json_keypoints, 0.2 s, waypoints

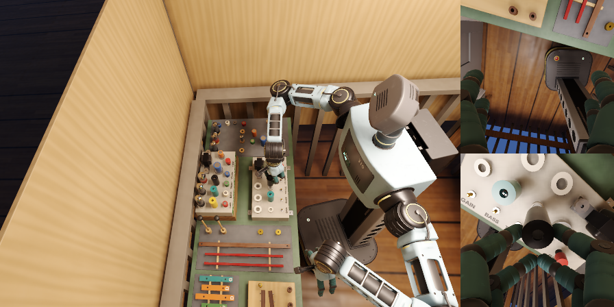R 373 -139 979, 0 1 -100, 40 -92 -1, 26, tips 19 -21 130, 19 22 131, -19 7 127, -19 -7 127. L 340 300 1119, 0 0 -100, 0 -100 0, 112, tips 19 66 131, 19 -66 131, -19 -66 131, -19 66 131. Base. Camera 537 432 2176, 0 -53 -85, -97 19 -12
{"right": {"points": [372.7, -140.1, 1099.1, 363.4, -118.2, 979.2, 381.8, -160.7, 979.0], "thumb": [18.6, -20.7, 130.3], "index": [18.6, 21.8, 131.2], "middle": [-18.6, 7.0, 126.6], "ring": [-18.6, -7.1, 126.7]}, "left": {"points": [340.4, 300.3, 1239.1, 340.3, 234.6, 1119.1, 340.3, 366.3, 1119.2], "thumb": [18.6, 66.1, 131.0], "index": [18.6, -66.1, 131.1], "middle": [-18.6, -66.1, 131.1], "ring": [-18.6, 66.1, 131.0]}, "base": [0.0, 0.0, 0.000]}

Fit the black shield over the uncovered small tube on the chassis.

{"right": {"points": [372.3, -140.1, 1078.5, 365.9, -124.8, 958.6, 378.5, -153.8, 958.5], "thumb": [18.6, -10.8, 127.5], "index": [18.6, 4.4, 125.6], "middle": [-18.6, 6.1, 125.6], "ring": [-18.6, -5.5, 126.0]}, "left": {"points": [340.2, 300.4, 1239.2, 340.0, 234.6, 1119.2, 340.1, 366.3, 1119.2]}, "base": [-0.1, -0.1, 0.000]}
